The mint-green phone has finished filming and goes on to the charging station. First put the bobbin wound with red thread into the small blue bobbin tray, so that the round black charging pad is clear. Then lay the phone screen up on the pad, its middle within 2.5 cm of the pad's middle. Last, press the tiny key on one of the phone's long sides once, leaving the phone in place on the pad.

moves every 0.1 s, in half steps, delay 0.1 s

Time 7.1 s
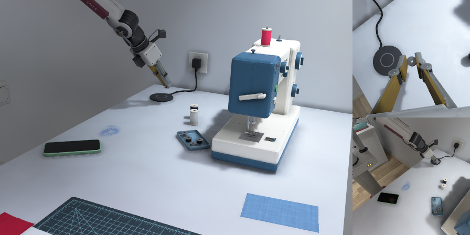C521 R493598606548580536560500420019

R534502369499512504500
R534500369500512503500
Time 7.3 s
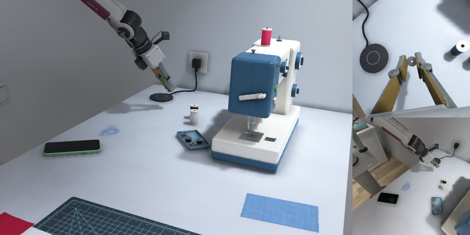C521 R496598594548581534557501418019

R534502369499514502500
R534500369499512502500
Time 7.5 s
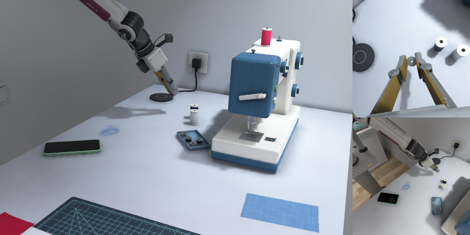C521 R499598583548581533555501416019

R534502369499512502500
R533502371499512502500
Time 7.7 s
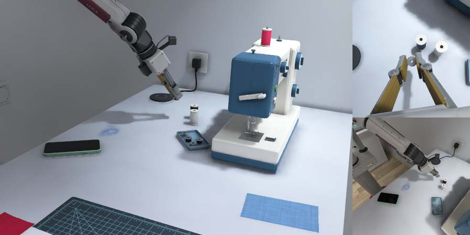C521 R502598571549582531551501414019

R535504371498512499500
R534508372498512499500
